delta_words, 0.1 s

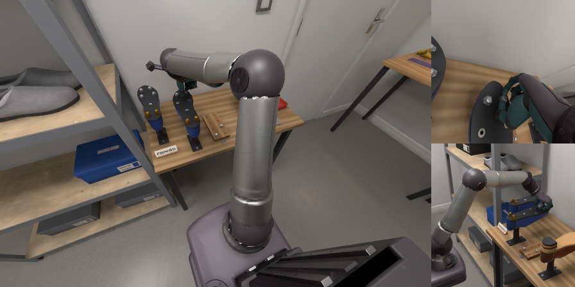R -139 460 645, 0 100 -2, 17 2 98, 4, tips 18 33 106, 20 61 108, 7 43 65, -10 41 58, -21 40 53. Base. Camera 626, 0 79 61, 100 0 0

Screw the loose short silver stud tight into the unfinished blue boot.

R near 2 tipaway 1 cw 26 tipright 1 close 4t499502499i500498499m500500500r500500500l500500500 B500500500
